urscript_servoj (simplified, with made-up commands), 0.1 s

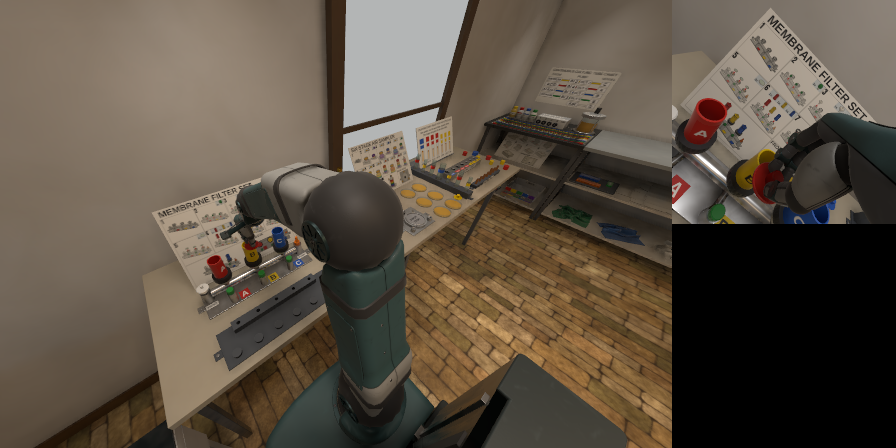R joints -1 6 115 22 -1, 567 24 206, -1 -1 -100, 100 3 -1, 8, tips 16 35 124, 24 59 125, 7 57 125. Torso joints 549. Base. Head -38 41. Camera 7 121 709, 60 -47 -65, -62 -79 0
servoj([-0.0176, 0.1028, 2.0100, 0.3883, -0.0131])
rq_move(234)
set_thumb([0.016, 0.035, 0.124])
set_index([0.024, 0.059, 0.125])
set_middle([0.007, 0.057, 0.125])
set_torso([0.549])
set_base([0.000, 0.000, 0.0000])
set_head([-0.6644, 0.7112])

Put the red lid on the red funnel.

servoj([-0.1280, 0.1646, 1.9394, 0.3888, 0.0000])
rq_move(255)
set_thumb([0.016, 0.045, 0.121])
set_index([0.023, 0.055, 0.124])
set_middle([0.006, 0.052, 0.123])
set_base([0.000, 0.000, -0.0005])
